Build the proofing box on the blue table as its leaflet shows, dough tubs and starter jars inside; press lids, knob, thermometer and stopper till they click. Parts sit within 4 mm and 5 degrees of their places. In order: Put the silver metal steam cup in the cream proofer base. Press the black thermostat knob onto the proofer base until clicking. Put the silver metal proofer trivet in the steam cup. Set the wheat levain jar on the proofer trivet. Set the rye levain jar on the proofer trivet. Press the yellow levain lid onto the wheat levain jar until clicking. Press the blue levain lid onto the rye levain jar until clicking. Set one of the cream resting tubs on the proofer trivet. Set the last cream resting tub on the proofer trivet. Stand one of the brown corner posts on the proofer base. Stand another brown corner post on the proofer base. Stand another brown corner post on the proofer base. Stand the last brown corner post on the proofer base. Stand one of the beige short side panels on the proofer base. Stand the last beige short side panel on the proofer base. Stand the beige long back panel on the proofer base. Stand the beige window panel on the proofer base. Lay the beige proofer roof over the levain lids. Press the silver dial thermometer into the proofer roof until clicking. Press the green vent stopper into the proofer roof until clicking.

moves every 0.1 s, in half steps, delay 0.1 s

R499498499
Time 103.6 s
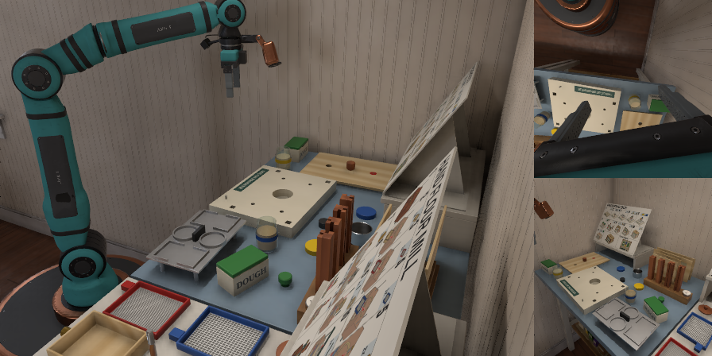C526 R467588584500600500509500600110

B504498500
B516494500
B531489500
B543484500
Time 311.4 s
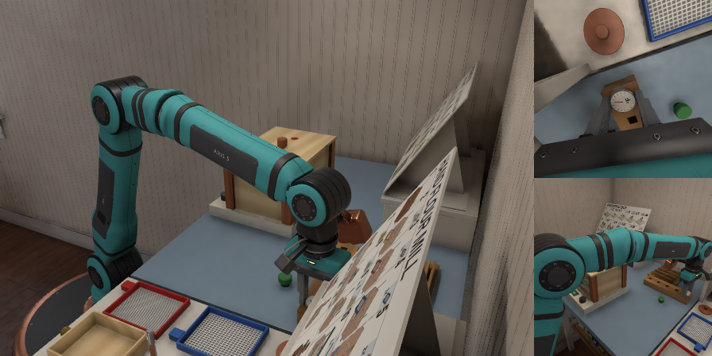C526 R517647408500600500415500552039

R499496501500500500490
R499488501500500500490
R499476501
R497458503
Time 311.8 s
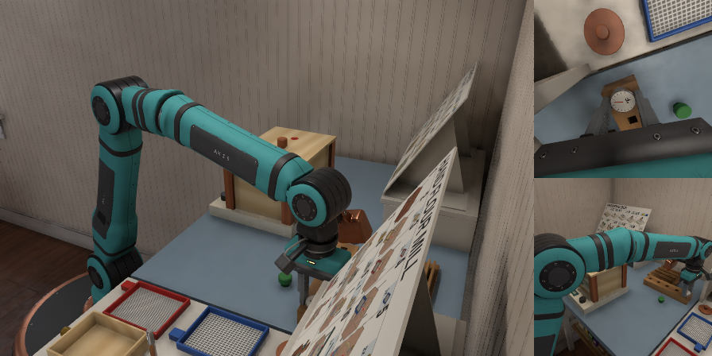C526 R517646408500600500415500552038

R497444503
R498444504
R500454503
R499470501
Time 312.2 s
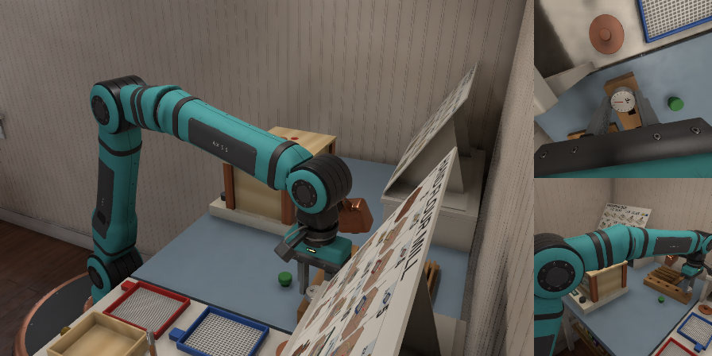C526 R517639408500600500415500552038

R499484501
hold
hold
hold
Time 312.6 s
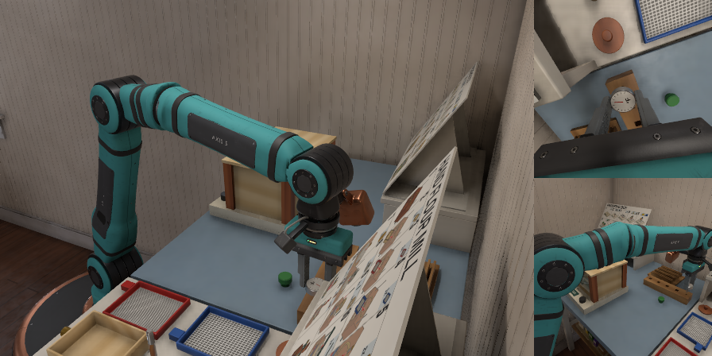C526 R517636408500600500415500552038

R498478504
R498456507
R498424518
R498398534
R497380562499502499500
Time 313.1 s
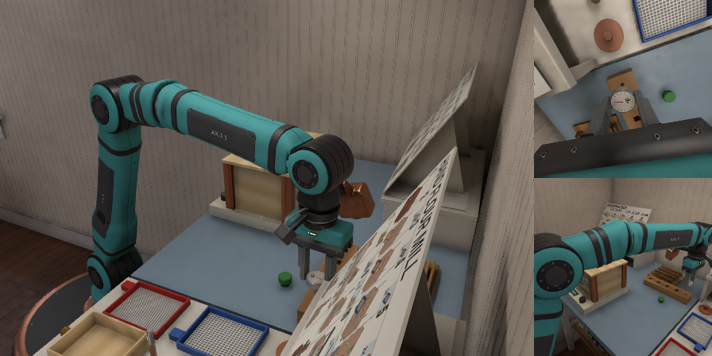C526 R517631409500600500415500552038

R497374592
R497384619500504500500
R497398637
R496416651
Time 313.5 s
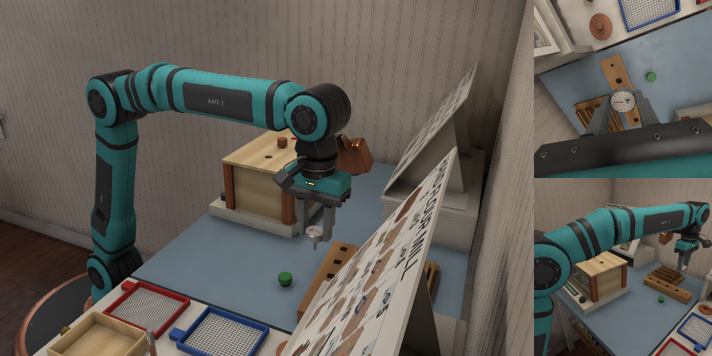C526 R517611421500600499415501553038

R496430660501504499500
R493444665
R493454668501504499500
R493462671501504501500
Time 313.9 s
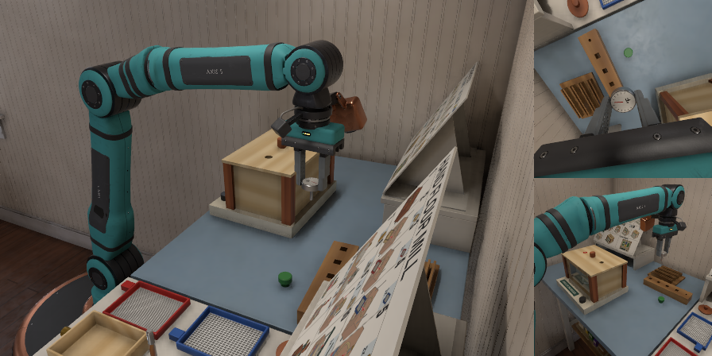C526 R517599446500600499416501555038

R493468671501504501500
R491474672503504500500
R490480674501504499500
R488484675501504499500
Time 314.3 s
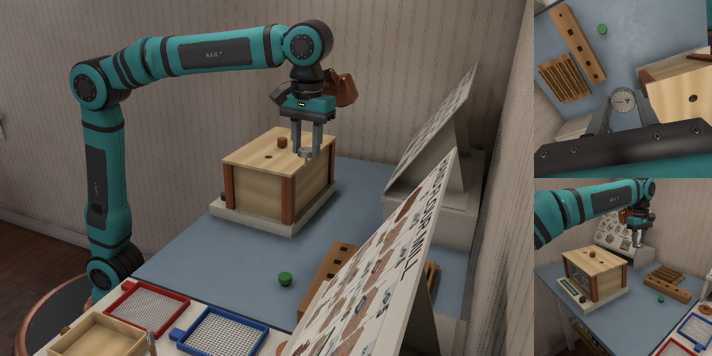C526 R516594474500600499418500557038

R491488675501504499500
R490490674
R490494674503504500500
R490498674
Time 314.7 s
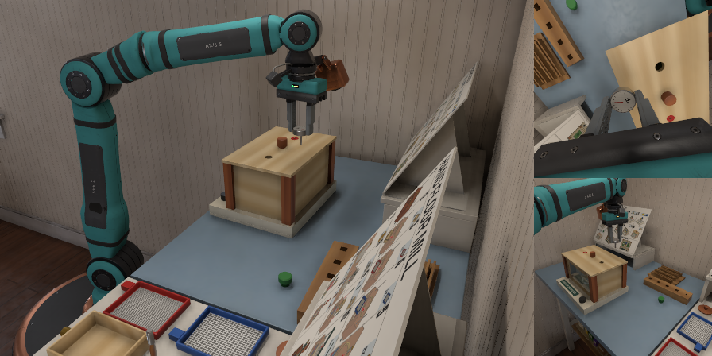C526 R514592502500600499419501558038

R490508671503504500500
R494524654
R493538630
R494548586501502499500
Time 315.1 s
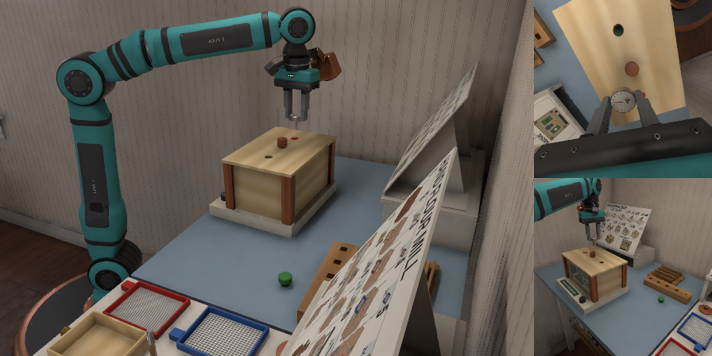C526 R513593529500600499420500560038

R495550548
R498536518
hold
hold
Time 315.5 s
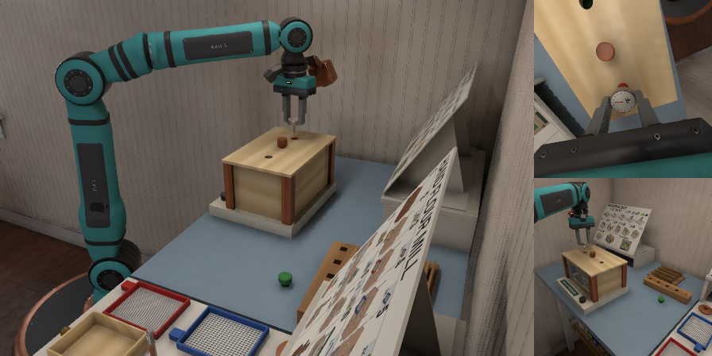C526 R512600540500600500420500561038

hold
R497500500
hold
R497500500
R499502499
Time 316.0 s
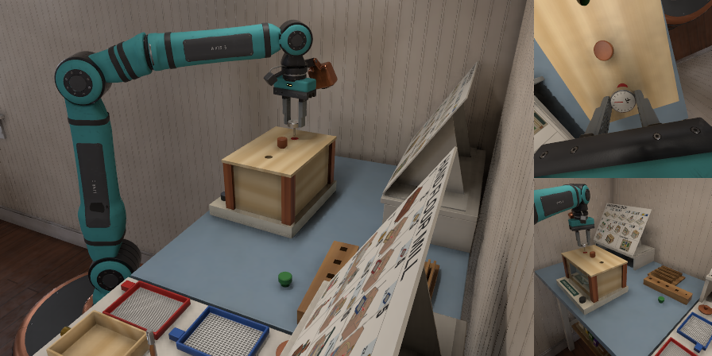C526 R512602540500600500420500561038

R499506499
R499508499
R499510499
R497512500
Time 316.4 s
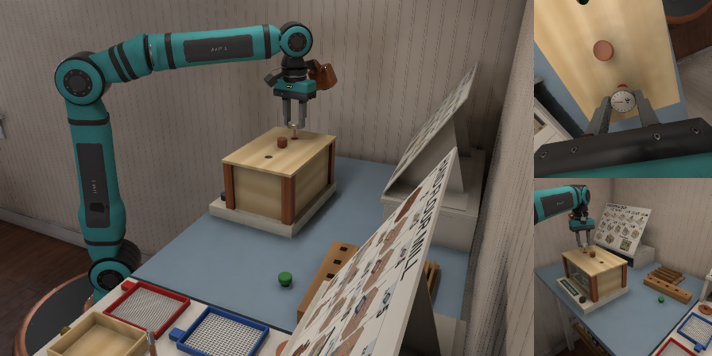C526 R512603540500600500420500561038

R497512500
R497512500
R497514500
R499514499
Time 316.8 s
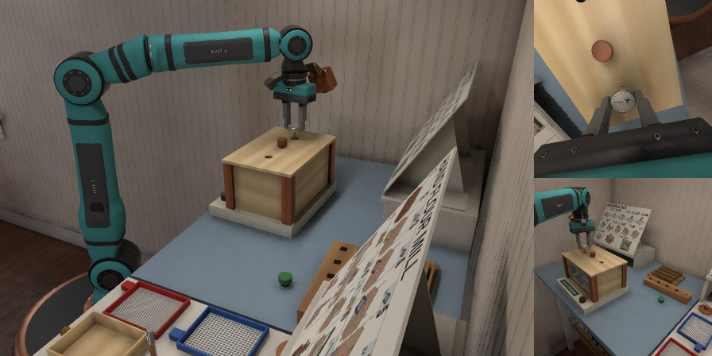C526 R512605540500600500420500561038

R499514499
R499512499
R497512500
R497512500
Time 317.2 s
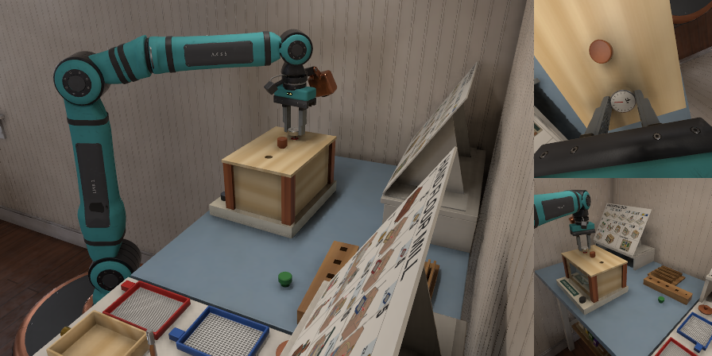C526 R513608540500600500420500561038

R497512500
R497514500
R497514500
R497512500
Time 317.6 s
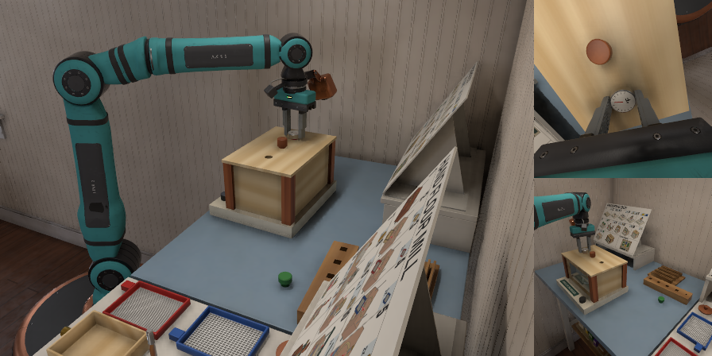C526 R512610540500600500420500561038

R499512499
R500514500
hold
hold
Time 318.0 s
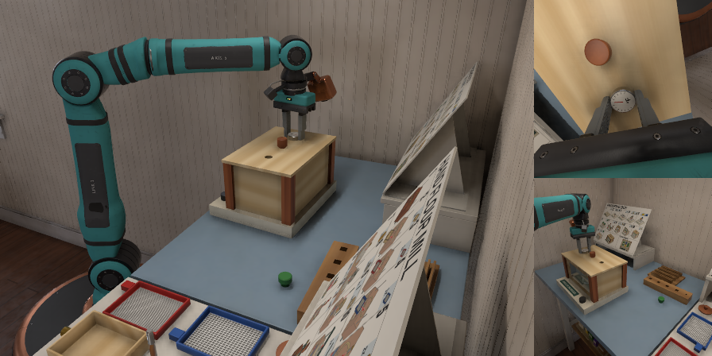C526 R512611540501600500420501561038

hold
R497506500
R497500500500500500512
hold
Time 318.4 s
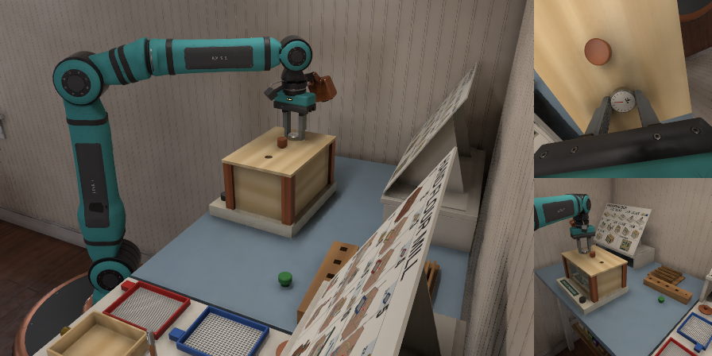C526 R512611540500600500421500561039

hold
R497496500
R497494500
R499478499
R497458494500502500500
